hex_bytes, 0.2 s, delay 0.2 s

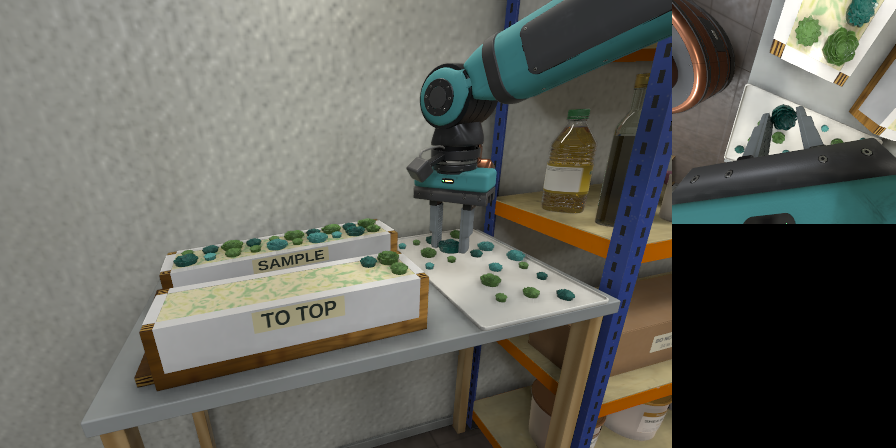R 176 213 497, 1 100 0, -78 1 62, 34. Camera 334, -2 33 94, 100 5 0

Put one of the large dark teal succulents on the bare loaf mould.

9BA928819818800786B38
